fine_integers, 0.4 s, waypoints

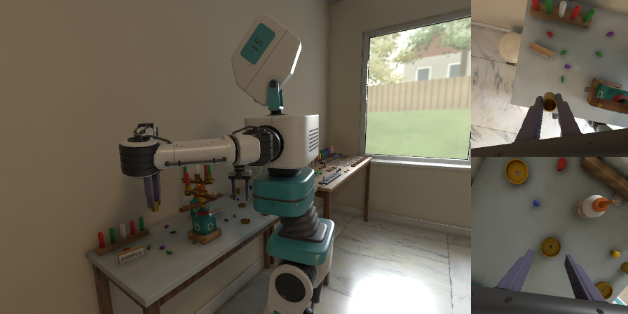R 413 -347 56, 0 1 -100, -97 -23 0, 65. L 445 274 231, 0 0 -100, 17 -99 0, 26. Base. Camera -227 881 528, 47 -87 -16, -88 -47 -4
41303,-34731,5553,-24625,19463,129,6462,44497,27362,23134,31281,2662,-5,2617,0,0,0

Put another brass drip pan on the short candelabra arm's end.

41480,-35913,4327,-24875,19137,-7,6462,44485,27370,23147,31284,2662,-9,0,1,0,-2
